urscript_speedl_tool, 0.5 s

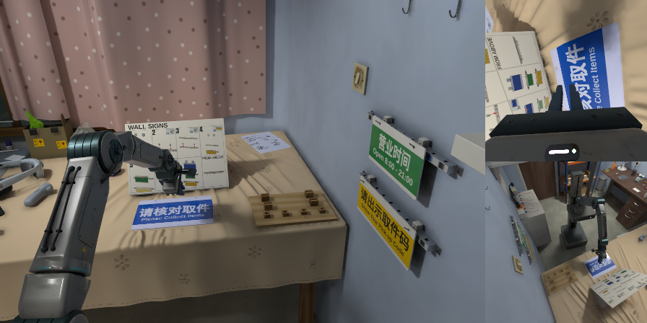R -249 660 1139, 14 82 55, -3 56 -83, 13. Base. Camera 763, -1 43 90, 100 3 0

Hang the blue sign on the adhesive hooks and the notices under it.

speedl(in_tool([-0.076, -0.022, 0.026, 0.16, -0.20, 0.03]), a=5)
rq_move(224)
set_base([0.000, 0.000, 0.000])
